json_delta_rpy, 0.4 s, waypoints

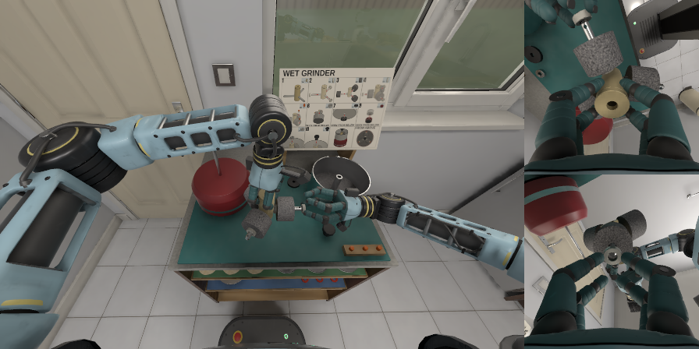R 407 -134 1034, 6 100 4, -94 4 34, 22, tips 19 -17 132, 19 20 131, -19 15 130, -19 -13 130. L 401 -16 1070, 0 0 -100, -91 41 0, 18, tips 19 18 130, 19 -17 130, -19 -16 130, -19 16 130. Base. Camera 136 -3 1443, 68 -1 -73, -1 -100 0

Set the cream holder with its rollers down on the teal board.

{"right": {"position": {"x": -0.7, "y": 25.7, "z": 0.3}, "rotation": {"roll": 0.0, "pitch": 0.0, "yaw": -0.1}, "grip": 0.06, "thumb": {"thumb_x": 0.0, "thumb_y": 2.7, "thumb_z": -1.1}, "index": {"index_x": 0.0, "index_y": -4.6, "index_z": -1.6}, "middle": {"middle_x": 0.0, "middle_y": 0.6, "middle_z": 0.0}, "ring": {"ring_x": 0.0, "ring_y": 0.2, "ring_z": -0.1}}, "left": {"position": {"x": -0.9, "y": -0.2, "z": 5.0}, "grip": 0.03, "thumb": {"thumb_x": -2.0, "thumb_y": -25.8, "thumb_z": -13.3}, "index": {"index_x": 8.0, "index_y": 39.0, "index_z": -27.0}, "middle": {"middle_x": 9.0, "middle_y": 37.0, "middle_z": -25.0}, "ring": {"ring_x": 9.0, "ring_y": -37.0, "ring_z": -25.0}}, "base": {"forward": -0.1, "left": -0.1, "turn_left": 0.0}}
